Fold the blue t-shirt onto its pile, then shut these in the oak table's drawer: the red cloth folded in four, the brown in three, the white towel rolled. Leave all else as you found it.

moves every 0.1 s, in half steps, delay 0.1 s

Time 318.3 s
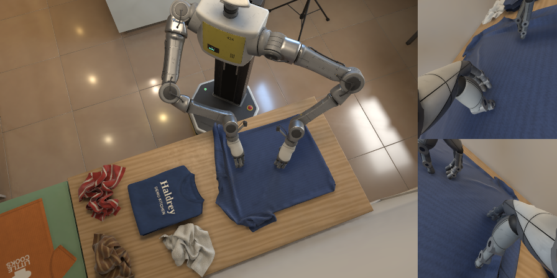C570 R541908370500600500533500406104t509490633i525612635m507613636r489613631e453837430 L599910364500600500536500593030t515473634i525426635m507426636r489426632e666810432

hold
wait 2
R500496502
R498496502 L498500502
R498496502 Lm500501499
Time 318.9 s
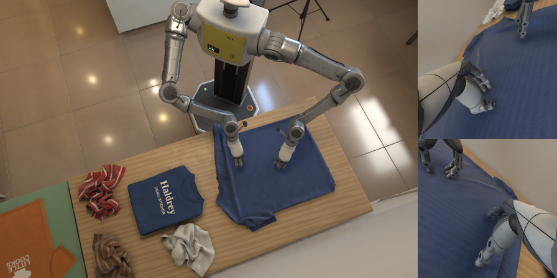C570 R541908370500600500533500406104t509490633i525612635m507613636r489613631e453837430 L599910364500600500536500593030t515473634i525426635m507426636r489426632e666810432

L500498502
hold
hold
R480498496 Lm500499501
R461498489
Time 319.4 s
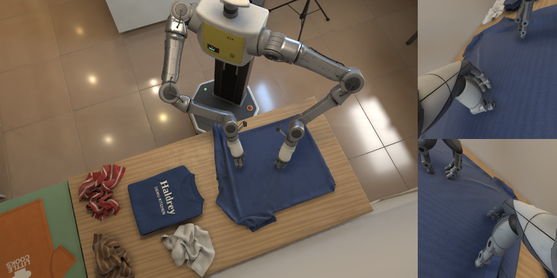C570 R541908370500600500533500406104t509490633i525612635m507613636r489613631e453837430 L598910363500600500536500593029t515473634i525427635m507427635r489426632e666811432

R453498486 Li500499500
R451498486
R453498486
R453498486
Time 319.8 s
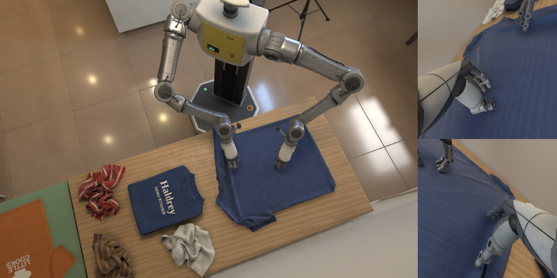C570 R532908366500600500533500406104t509490633i525612635m507613636r489613631e446836431 L598910363500600500536500593030t515473634i525426635m507426635r489426632e666811432

R453498486e474486501
R453498486
R453498486
R453498488500502500500
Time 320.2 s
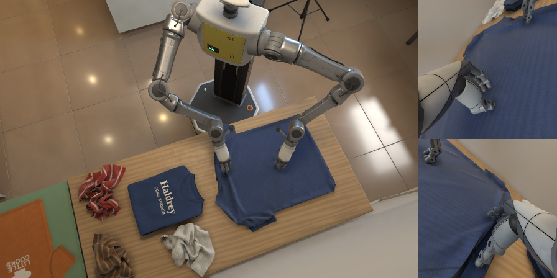C570 R522908363500600500533500406104t509490633i525612635m507613636r489613631e440834432 L598910363500600500536500593030t515473634i525426635m507426635r489426632e666810432

R455498489
R453498486
R453498486 Li501499500
R453498486
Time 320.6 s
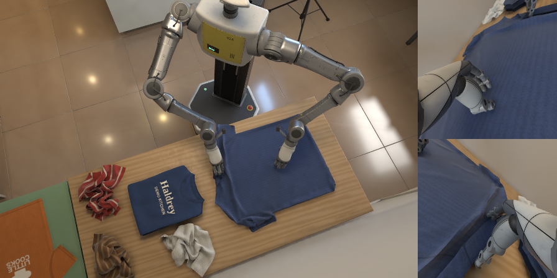C570 R512908360500600500532500405104t509490633i525612635m507613636r489613631e434832434 L598910363500600500536500593030t515473634i525426635m507426635r489426632e666810432

R455498487e482484502
R455496487
R465488492
R474476495 Li499500501
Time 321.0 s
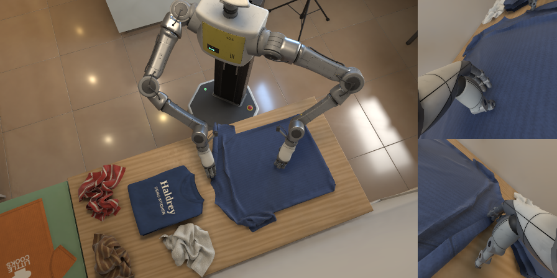C570 R501908356500600500532500405104t509490633i525612635m507613636r489613631e427828435 L598910363500600500536500593030t515473634i526426635m507426635r489426632e666810432

R480472496
R482474496
R488484499
hold
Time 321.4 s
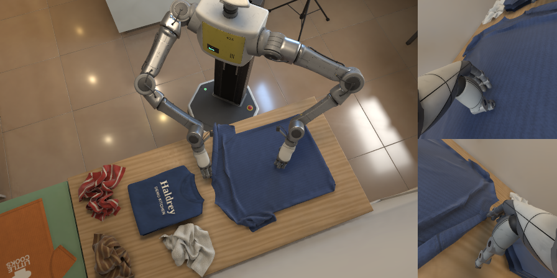C570 R497903354500600499532500405104t509490633i525612635m507613636r489613631e425825435 L598910364500600500536500593030t515473634i525426636m507426635r489426632e666810432

Lm500500499
Li500500499
hold
R500492504500498500500t501504501i500498501m500498500r500497500 L500496502m500500501
R503470508500492500500t501507501i500495501m500495500r500493500 L498476502m500500501
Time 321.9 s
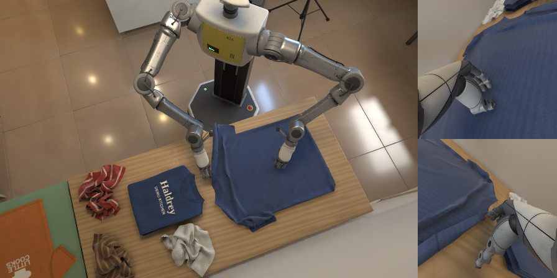C570 R497903354500600500532500405104t509490633i525612635m507613636r489613631e425825435 L598910363500600500536500593030t515473634i525426635m507426635r489426632e666810432

R504448515500486500500t502510501i500492501m500492500r500491500 L498456504
R502438516500482500500t502510500i500491500m500490500r500490500e483440494 L500448504
R504436519500480500500t502510500i500490500m500489500r500489500e485436494 L498446502500502500500
R507444527500476500500t502509500i500491500m500489500r500489500e487436494 L485440492500510500500
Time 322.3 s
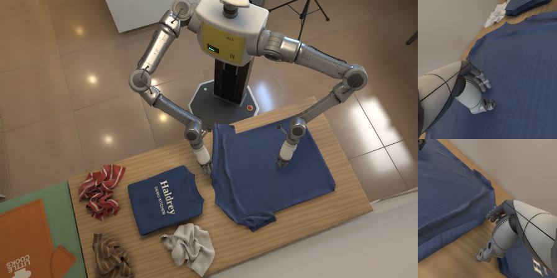C570 R497892357500600499543499410084t511502634i525602636m506603636r489602631e421816434 L598901363500600500536500593030t515473634i525426635m507426635r489426632e666803431

R512452534502472500500t502510500i500490500m500489500r500489500e488442497 L472436483502518498500
R514456538502468500500t502510500i500491500m500489500r500489500e488444501 L464434478504522498500
R513458540502468498500t502510500i500491500m500489500r500489500e492440499 L462432477504522498500
R513458540502468498500t502509500i500491500m500489500r500489500e498434498 L462432477502522496500e490474485
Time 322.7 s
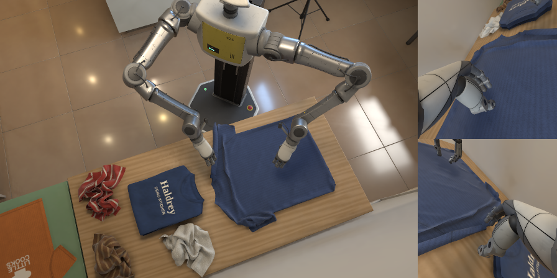C570 R500882364500600499562500421060t513514634i525590636m506589636r489588631e417804434 L592888359501600502548498587030t515473634i525426635m507426635r489426632e663789425

R513456540500468500500t501509500i500490500m500489500r500489500e502432498 L464432478502524496500e486468482
R515456540500468500500t501509500i500489499m500494499r500496500 L466434480502524498500
R513456540502468500500t501504500i500494499m500494499r500496500 L464432478502522498500
R515456540502468500500t500503500i500494500m500496500r500497500 L462434479504522498500
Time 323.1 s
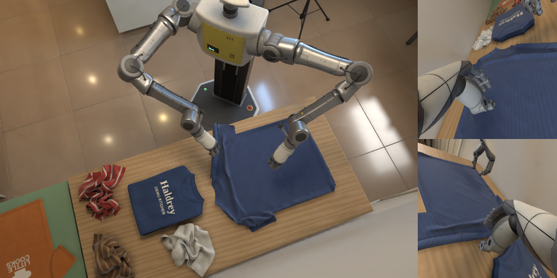C570 R504872372500600499579499438037t514524634i525577636m506577635r489577631e416790435 L584874353504600503563495577030t515473634i525426635m507426635r489426632e659780421

R515456540502468500500t500499500i500499500m500500501 L462434479504522498500
R515456540500468500500t500506499i500496500m500499500 L464434480502522498500
R514460538500472500500t500501500i500499500m500499500 L466438482502520496500
R507474525502482500500t500503500i500498500 L477460491502514498500
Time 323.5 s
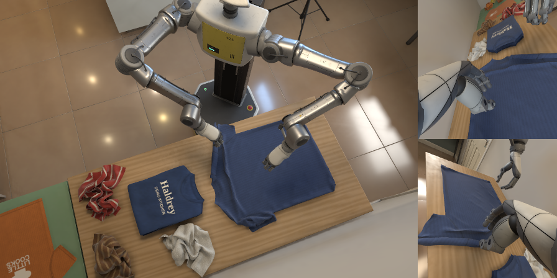C570 R507863380500600499591499459031t515527634i525574635m506575635r489574631e419774435 L577860348506600505575492566030t515473634i525426635m507426635r489426632e657779418

Rt500508498i499495499m500496499
R502498504t500500501i500501500m500499500
Rt500498500i500502500
hold
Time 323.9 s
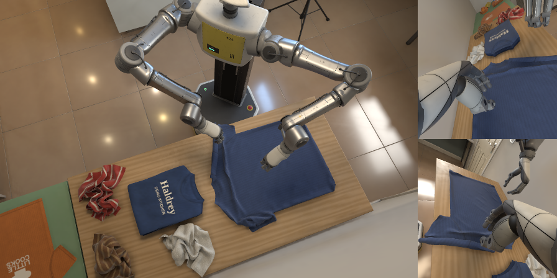C570 R508861382500600500593500464025t515531634i524572635m506572635r489574631e420771436 L575856347507600506578491562030t515473634i525426635m507426635r489426632e656780416

Ri500501500m500501500
hold
R500500504
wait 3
B500501503
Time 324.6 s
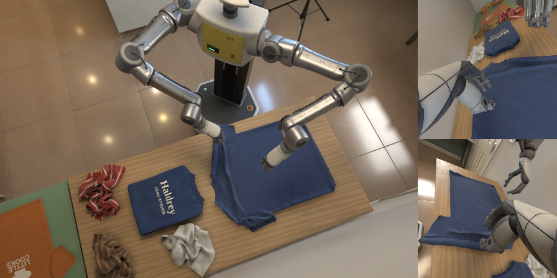C570 R508861382500600500593500464030t515527634i525574635m506574635r489574631e420771436 L575857347506600506578491562030t515473634i525426635m507426635r489426632e656780416

B501503510
R500498504 B503506521
B504509533
B505512543
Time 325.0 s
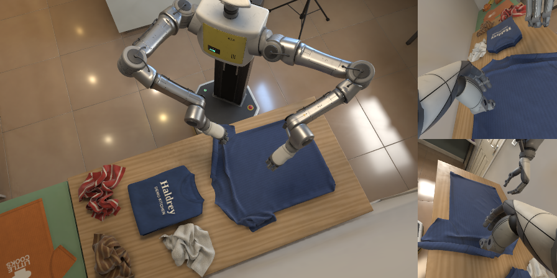C570 R515861380500600500595500468030t515527634i525574635m506574635r489574631e424771431 L583856348506600506575491566030t515473634i525426635m507426635r489426632e660780419

B505515553
B506517561
B507519567
B508520572
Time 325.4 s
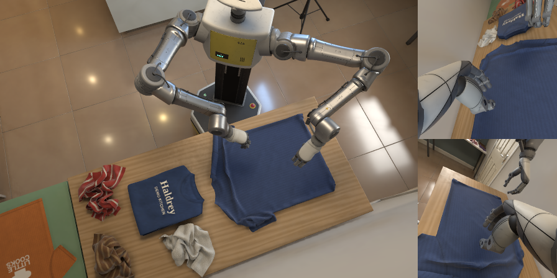C570 R543861373500600500599500485030t515527634i525574635m506574635r489574631e442771410 L616857354505600507563491578030t515473634i525426635m507426635r489426632e678780435

B508521575
B507522577
B507522577
R499498506 B508521575
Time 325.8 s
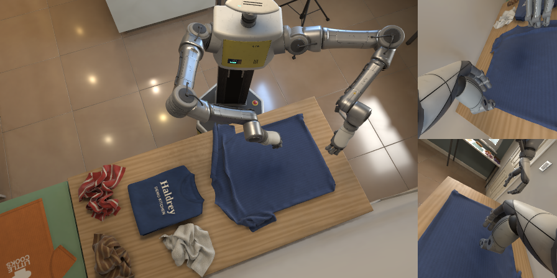C570 R581861373500600500600500508030t515527634i525574635m506574635r489574631e474771386 L657857371503600508543491590030t515473634i525426635m507426635r489426632e698780464

B507520571
B506518566
B506516559
B506514551
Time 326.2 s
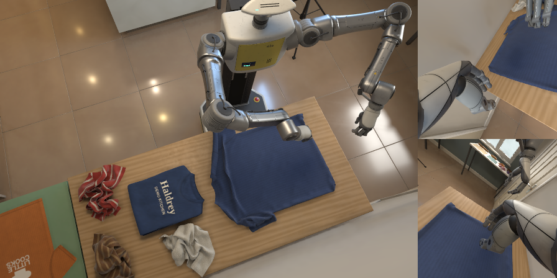C570 R616861380500600500596500529030t515527634i525574635m506574635r489574631e509771370 L690857394501600508523492597030t515473634i525426635m507426635r489426632e711780495

B505512540
B503508530
B502505519
B501502508
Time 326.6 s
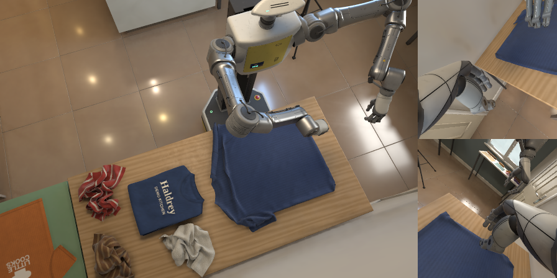C570 R634861388500600500592500540030t515527634i525574635m506574635r489574631e534771364 L706857410500600508512492599030t515473634i525426635m507426635r489426632e716780516

hold
hold
hold
hold
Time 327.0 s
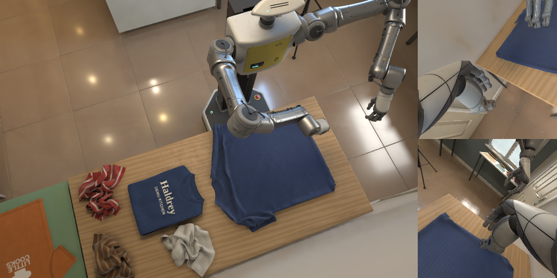C570 R634861388500600500592500540030t515527634i525574635m506574635r489574631e534771364 L706856410501600508511491599030t515473634i525426635m507426635r489426632e716780516

hold
hold
hold
R472504466500510500500t500501500i500499500m500499500r500499500 L489504473t500501500i500499500m500499500r500499500
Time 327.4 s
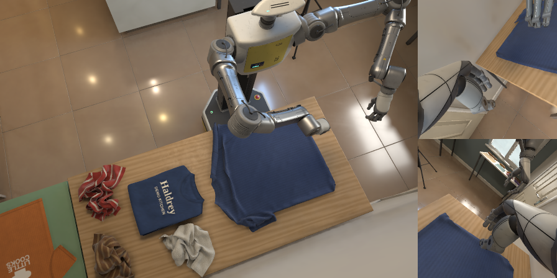C570 R634861388500600500592500540030t515527634i525574635m506574635r489574631e534771364 L706857410501600508511491599030t515473634i525426635m507426635r489426632e716780516

R450510430500520500500t501504500i500495500m500495500r500496500 L482512446498500500500
R442512413500522500500t501508500i500492500m500492500r500492500 L480514431
R440512414500522500500t501509500i500495500m500495500r500496500e444502493 L480514431498500500500
R441510418500522500500t500503500i500495500m500495500r500496500 L480512435
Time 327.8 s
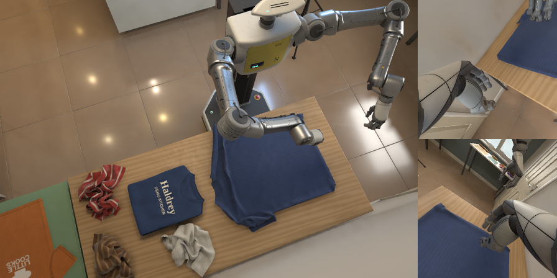C570 R625864373500600500596500527019t516533634i525568635m506568635r489569631e524772362 L703859398500600508511492599032t515474634i525425635m507425636r489425632e719792508

R443508421500522500500t500502500i500496500m500497500r500497500 L481512439496500500500
R443510421498524500500i500499500m500499500 L481512437
R443512419498524500500t501508498i499496499m500498499 L481512437
R441512416500522500500t500501500i500499500m500499500e462510499 L482512435496500498500
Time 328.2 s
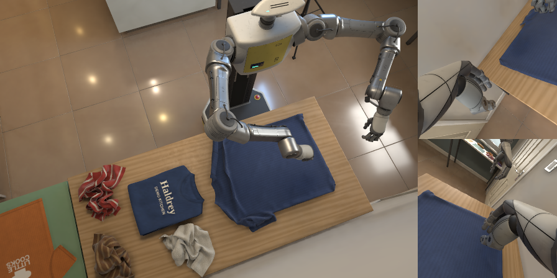C570 R613866354500600500600500510013t516536634i525565635m506565635r489565631e512773361 L700863384500600507511493599032t515474634i525425635m507425636r489425632e720804494

R441512416500522500500t500502500i500498500m500499500e468508500 L482514435
R443508419498522500500t500507498i500495498m500497499 L480514435
R443508419498522502500t500499501i500501500m500500501 L479512437496500500500
R443510419500524502500m500501500 L481512437
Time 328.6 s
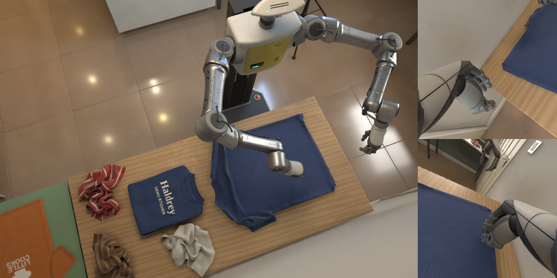C570 R600869335500600500600500493003t517542633i524560634m506562635r489565631e503775361 L696866369500600506511494599032t515474634i525425635m507425636r489425632e718813480

R443510419498522500500 L482512435
R441512416498522500500e482522500 L482514435496498500500
R443510417498522500500e488524499 L481514437
R445510419500524500500e492524499 L481512437
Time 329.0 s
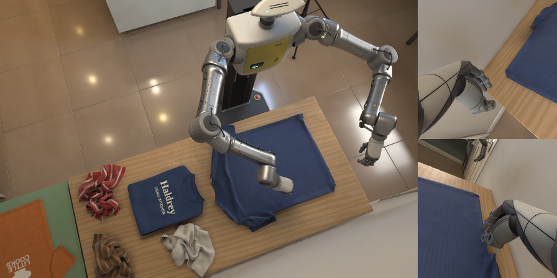C570 R588872316500600500597500476010t516538634i524564635m506564635r489565631e497779361 L692870354500600504511496599032t515474634i525425635m507425636r489425632e713819466

R443508419500524500500 L483512438496500500500
R443510419498522500500 L483514438
R443510419498522502500 L482512435
R443510419498522502500 L482512435496500498500
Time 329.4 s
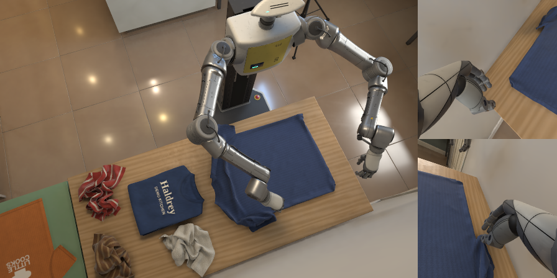C570 R576875298500600501591500459010t516538634i524564635m506564635r489565631e494785361 L689873340500600503511497599032t515474634i525425635m507425636r489425632e707823453

R443510419498524500500e519538492 L483514438
R445510419498524500500e527542491 L483514438496500500500
R447508417498522502500e539546493 L483512438
R445508417498522502500 L483512438496500500500
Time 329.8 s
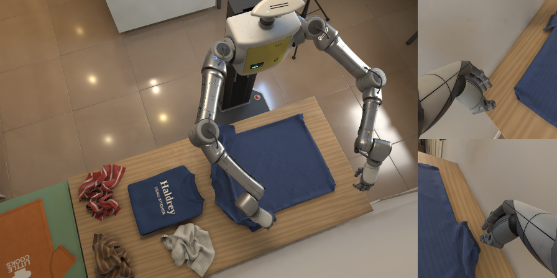C570 R564877279500600501583500444010t516538634i524564635m506564635r489565631e496793360 L685877325500600502511498599032t515474634i525425635m507425636r489425632e697825439

R450508426498522500500 L485512442
R469506458 L490506465496498498500
R489502491498504502500 L497500492
hold
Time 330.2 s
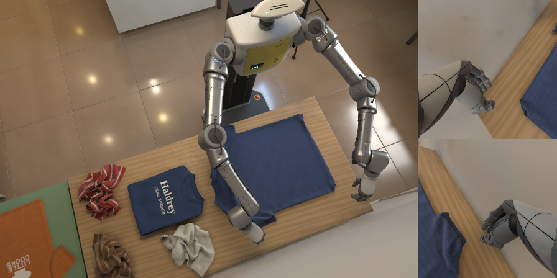C570 R555880265501600501576500435010t516538634i524564635m506564635r489565631e504802359 L682879314500600501510499599032t515474634i525425635m507425636r489425632e688825428

hold
hold
hold
R503498504
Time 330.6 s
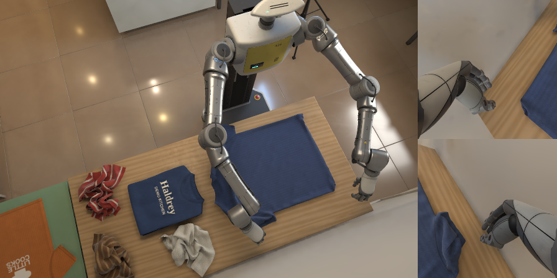C570 R555879266500600500575500434010t516538634i524564635m506564635r489565631e505802359 L683879315500600500510500599032t515474634i525425635m507425636r489425632e688826428

R505496507 L502498502
L502498504
hold
L500498504
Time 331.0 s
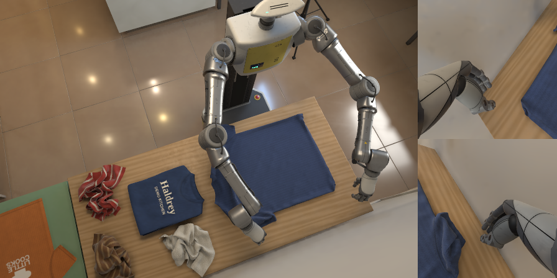C570 R556879266500600500575500434010t516538634i524564635m506564635r489565631e505802359 L683879315500600500510500599032t515474634i525425635m507425636r489425632e688826428

hold
R503500506500504500500t500497500i500502500m500502500r500502500 L498502504
R509514509500514500500i500503500 L487516510500490500500
R515528510498522500500 L476530517500480500500e495524507
R519534510498526500500 L474536519500478500500
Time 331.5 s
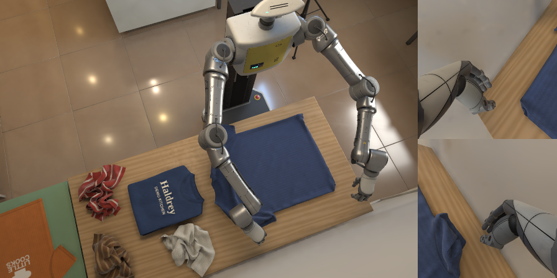C570 R557881266500600500572500431014t516536634i524565635m506566635r489566631e505802359 L682881315500600500507500600032t515474634i525425635m507425636r489425632e688827429

R519536512500528500500e537500496 L472536519498478500500
R519536512500526500500e547496497 L472538519500478500500
R519534510498526500500e548498500 L472538519500478500500
R519534510498528502500e546510499 L472538519500478500500
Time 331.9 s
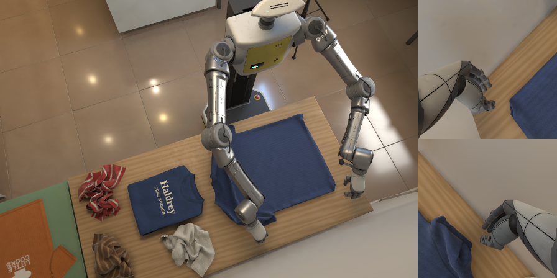C570 R561889267500600501557500418015t516535634i524567635m506566635r489567631e510799359 L676889319500600500490500599032t515474634i525425635m507425636r489425632e687834432

R517534510498528502500e540522501 L474538519500476500500
R519536512498528500500e532534502 L472536517500478500500
R517538512498524498500e522544505 L474536517500480500500
R509538509500514498500e513554508 L482532512500488500500
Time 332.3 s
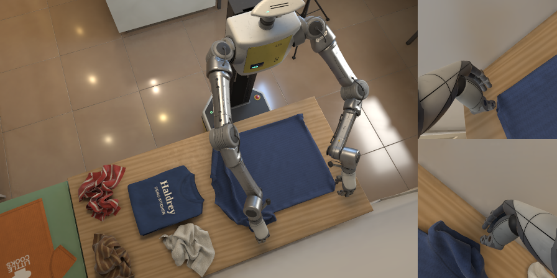C570 R565897268499600500538500408016t516535634i524567635m506566635r489567631e518801359 L670898322500600500473500596032t515474634i525425635m507425636r489425632e684842434

R501536506e509560507 L493528507
R499536506e509558511 L495528507
R497532508498500500500e507552509 L495526505
R494518515 L498516504
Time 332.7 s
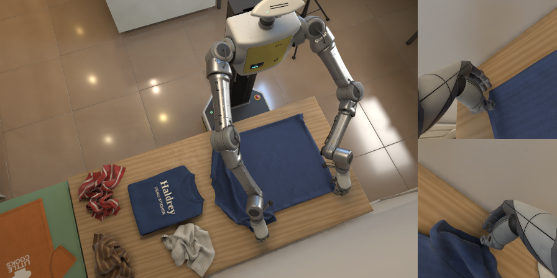C570 R566906269500600501533501406016t516535634i524567635m506566635r489567631e519811360 L667905324500600500467500595032t515474634i525425635m507425636r489425632e681847435

R491504525 L500508504
R490498529 L500506504
R491498527 L500506502
R494502517 L500506502
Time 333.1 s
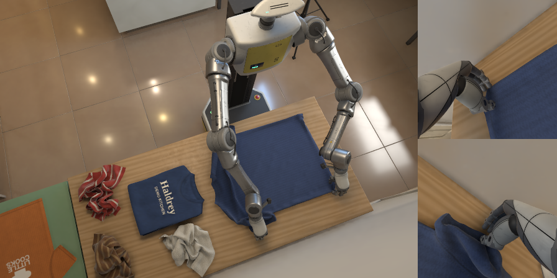C570 R565909272500600500533500405016t516535634i524567635m506566635r489567631e514812360 L667908324500600500468500595032t515474634i525425635m507425636r489425632e680848435

R499506510 L500508502
R501508506 L500510502
R499506506 L500508502
hold
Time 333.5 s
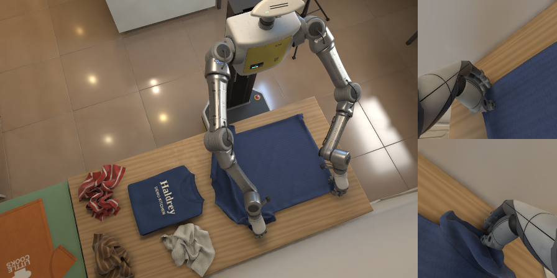C570 R565911273500600500533500405015t516535634i524567635m506566635r489567631e512814361 L667910324500600500468500595032t514474634i525425635m507425636r489425632e679849435

L500504504t500499500
Rt500499500
hold
L500504502
Rt500501500i500499500m500499500r500499500 Lt500498500i500501500m500503500r500503500
Rt501504500i500496500m500496500r500496500 L500504504t501495500i500504500m500505500r500506500
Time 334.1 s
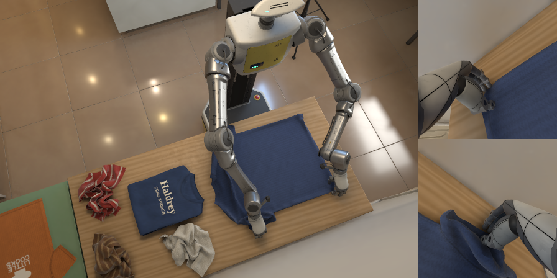C570 R564911274500600500533500405015t516536634i524567635m506566635r489567631e512814361 L667910324500600500468500595031t515474634i525425635m507426636r489425632e679849435

R499500506 L499504506m500505500
Ri500496500m500496500r500496500 L497504506t501495500i500504500m500506500r500506500
R497500506t501503500i500496500m500496500r500496500 Lt501495500i500504500m500506500r500506500
R497500506t500503500i500496500m500496500r500496500 L499504506t501495500i500504500m500506500r500506500
